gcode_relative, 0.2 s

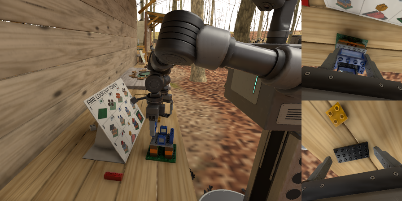R 444 -361 794, 0 0 -100, 91 -41 0, 110. L 496 29 877, 0 0 -100, -14 -99 0, 63. Base. Camera 490 664 1237, 3 -94 -34, -100 -4 1

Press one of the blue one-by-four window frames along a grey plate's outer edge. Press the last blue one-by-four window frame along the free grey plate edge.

T1 G91 G1 X-0.1 Y0.3 Z-13.0
T2 G91 G1 X0.1 Y-0.4 Z-11.2 A0.0 B0.0 C0.0 S53.1
